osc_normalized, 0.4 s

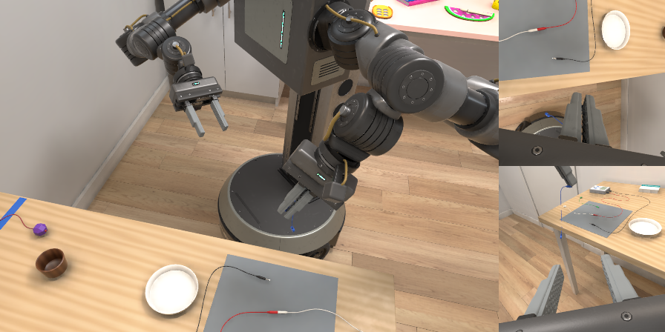R 411 207 144, 5 92 -39, 99 -1 12, 49. L 412 496 164, 44 -20 -87, 43 -81 40, 4. Camera 690 799 682, -38 -59 -71, -85 53 2

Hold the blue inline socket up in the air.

[-0.044, 0.277, -0.090, 0.030, -0.035, -0.001, 0.31, -0.001, -0.098, -0.041, -0.087, 0.135, 0.394, 1.00]
